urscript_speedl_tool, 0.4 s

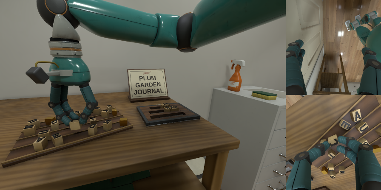R -166 140 279, -1 100 1, -99 -2 16, 15, tips 0 -16 145, 12 17 147, -12 15 146. L -301 -75 -274, -1 100 0, 96 1 27, 126, tips 0 75 145, 12 -74 147, -12 -74 147. Base. Head -46 16. Camera 200, 0 27 96, 100 0 0

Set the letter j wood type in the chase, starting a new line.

speedl(in_tool([-0.108, -0.178, -0.039, 0.00, -0.09, -0.92]), a=5) # right
rq_move(254) # right
set_thumb([0.000, 0.000, 0.000]) # right
set_index([0.000, 0.000, 0.000]) # right
set_middle([0.000, 0.000, 0.000]) # right
speedl(in_tool([0.000, 0.000, 0.000, 0.00, 0.00, 0.00]), a=5) # left
rq_move(0) # left
set_thumb([0.000, 0.000, 0.000]) # left
set_index([0.000, 0.000, 0.000]) # left
set_middle([0.000, 0.000, 0.000]) # left
set_base([0.000, 0.000, 0.000])
set_head([0.00, 0.00])
